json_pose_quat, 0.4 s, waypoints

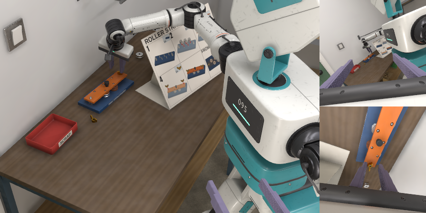R 333 -677 102, -9 -40 -91, 73 -64 21, 37. L 287 242 347, -8 -99 -7, -97 9 -23, 128. Base. Camera 701 837 1157, -27 -73 -63, -94 34 0
{"right": {"position": [0.333, -0.677, 0.102], "rotation": [0.169, 0.899, 0.386, -0.121], "gripper": 0.037}, "left": {"position": [0.287, 0.242, 0.347], "rotation": [0.444, 0.432, -0.590, 0.518], "gripper": 0.128}, "base": [0.000, 0.000, 0.000]}

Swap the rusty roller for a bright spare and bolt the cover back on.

{"right": {"position": [0.314, -0.700, 0.102], "rotation": [0.170, 0.923, 0.315, -0.140]}, "left": {"position": [0.288, 0.243, 0.347], "rotation": [0.445, 0.432, -0.591, 0.517]}}
